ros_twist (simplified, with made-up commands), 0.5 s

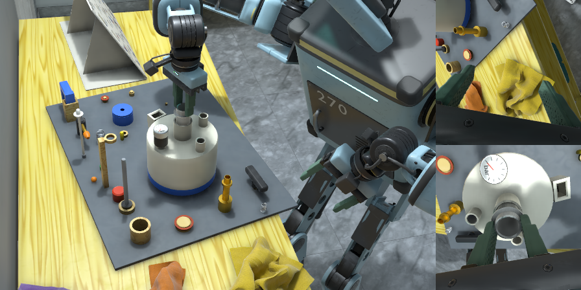R 403 -276 1054, 1 0 -100, -7 -100 0, 34. L 343 112 1031, 16 -50 -85, -27 81 -53, 90. Base. Camera 1127 541 1911, -54 -52 -67, -73 68 6

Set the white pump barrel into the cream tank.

right_twist: {linear: {x: 0.000, y: 0.000, z: -0.046}, angular: {x: 0.00, y: 0.00, z: 0.00}}
right_gripper: {position: 0.000}
left_twist: {linear: {x: 0.000, y: 0.000, z: 0.000}, angular: {x: 0.00, y: 0.00, z: 0.00}}
left_gripper: {position: 0.090}
cmd_vel: {linear: {x: 0.000, y: 0.000}, angular: {z: 0.000}}
